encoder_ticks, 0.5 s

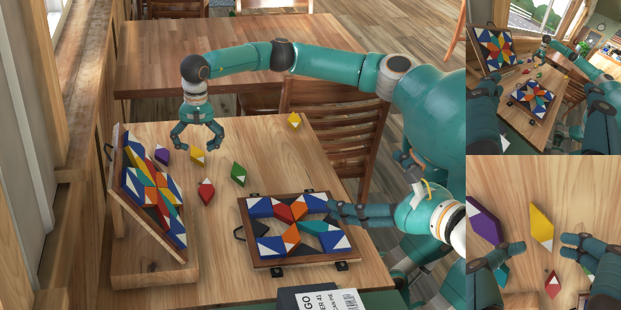R joints 107 69 -61 72 -90 98 42, 625 -328 38, 0 1 -100, -97 25 1, 48, tips 0 -33 130, 12 32 131, -12 32 130. L joints 67 60 27 99 121 -91 84, 490 251 298, 20 -96 -21, -90 -26 35, 126, tips 0 75 145, 12 -74 147, -12 -74 147. Torso joints 318. Base. Camera 925 829 801, -27 -79 -55, -95 32 1
3269,2836,1351,2862,1028,3161,2523,48,0,-33,130,12,32,131,-12,32,130,2814,2734,2355,3177,3429,1015,3001,126,0,75,145,12,-74,147,-12,-74,147,318,0,0,2048

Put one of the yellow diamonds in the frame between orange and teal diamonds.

3244,2839,1349,2865,1022,3136,2566,48,0,-33,130,12,32,131,-12,32,130,2814,2734,2355,3177,3429,1015,3001,126,0,75,145,12,-74,147,-12,-74,147,318,0,0,2048
